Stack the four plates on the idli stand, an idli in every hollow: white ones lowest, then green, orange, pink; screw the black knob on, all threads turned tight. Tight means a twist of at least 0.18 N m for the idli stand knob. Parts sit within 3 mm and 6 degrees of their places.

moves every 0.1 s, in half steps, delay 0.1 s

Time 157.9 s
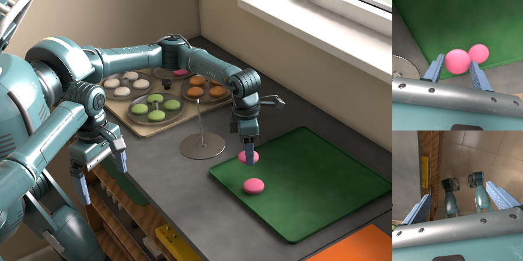C534 R430711518499600500445500417110e389671457 L507749592500600499505499400052e460698653

L457488602502488501500
L457486602500486500500
L458488600500486500500
L458490600502486501500
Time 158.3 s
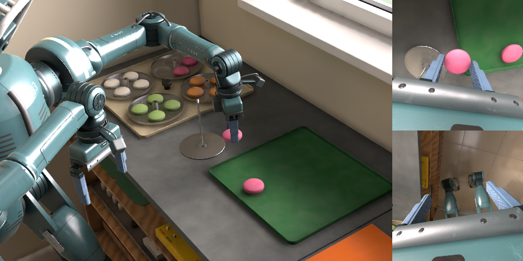C534 R430711518499600500445500417110e389671457 L498747615500600499515499401052e445686670

L458494600501486502500
L457496602500488500500
L457500602500490500500e419442530
L457502602500492500500e423456523
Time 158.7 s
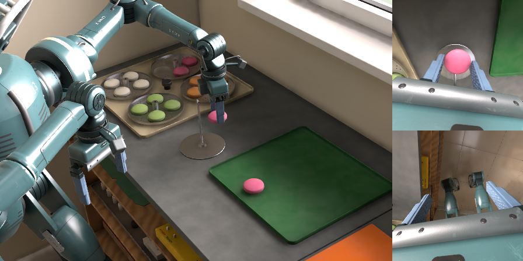C534 R430711518499600500445500417110e389671457 L488746637500600499524500403052e427671678

L457504602500488500500
L457506602502484501500
L458508600502484501500
L458510600502486501500
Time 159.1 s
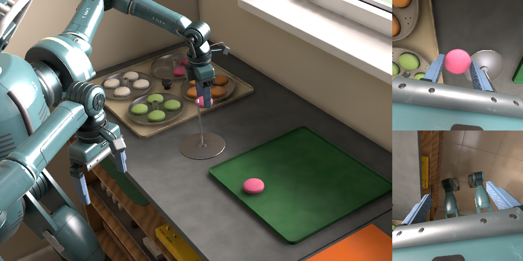C534 R430711518499600500445500417110e389671457 L479748660500600499535500406052e412663681

L457510602500486500500
L457508602500486500500e451494503
L457508602502486501500e458500503
L458510600502488501500e464502503
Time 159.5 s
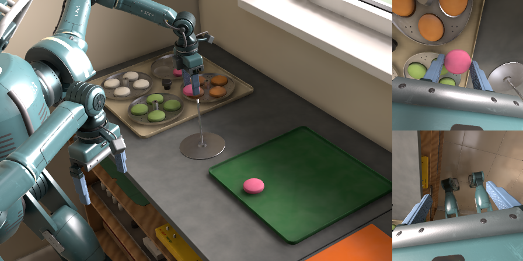C534 R430711518499600500445500417110e389671457 L469750682500600499544500410052e402661681

L455510602500488500500e470506502
L455508602500486500500e474510503
L457508602502486501500e480518505
L457510602502486501500e488520505
